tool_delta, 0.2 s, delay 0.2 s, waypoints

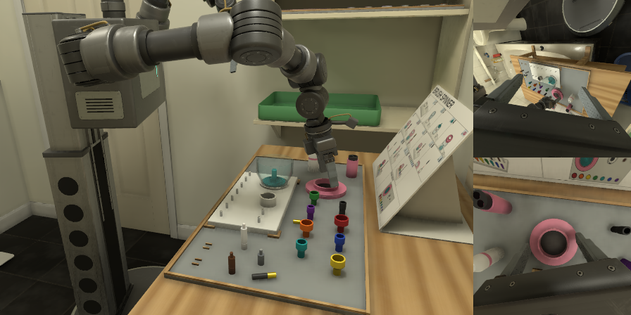R 239 385 897, 26 97 2, 4 0 -100, 88. L -47 109 1209, -7 80 -59, 53 53 66, 110. Base. Camera 440, -1 35 94, 100 2 0

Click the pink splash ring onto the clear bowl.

R495500519499500500500 L501500499 B500500501
